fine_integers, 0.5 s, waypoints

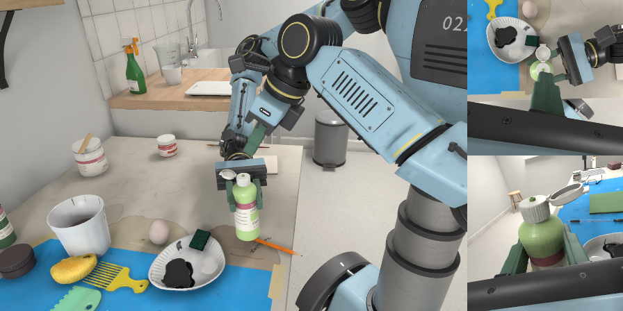R 419 -157 121, 45 89 -9, 89 -45 0, 42. L 402 -154 243, 26 -39 -89, -84 -54 -1, 0. Camera 675 268 506, -43 -77 -48, -85 52 -7
41931,-15704,12132,-16289,-10060,-14851,4225,40171,-15444,24311,25015,-13659,6207,0

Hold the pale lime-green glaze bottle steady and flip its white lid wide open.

41801,-18041,12140,-16491,-9943,-14880,3641,39941,-14734,24588,25035,-13674,6149,43
